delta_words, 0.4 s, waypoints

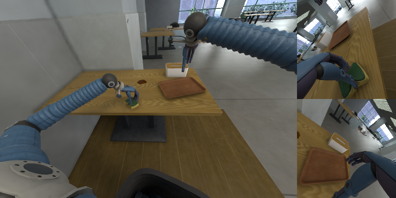R 212 265 602, 0 100 0, 39 0 92, 116, tips 15 -27 139, 23 111 142, 6 111 142, -11 111 137. L -152 500 547, 0 100 0, -82 0 -57, 38, tips 15 -14 144, 23 -67 142, 6 -68 141, -10 -67 138. Camera 532, -4 66 75, 100 6 0

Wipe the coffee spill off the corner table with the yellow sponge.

R right 0 tipaway 0 L up 8 away 4 cw 1 close 12t500499500i500500500m500501500r500504499
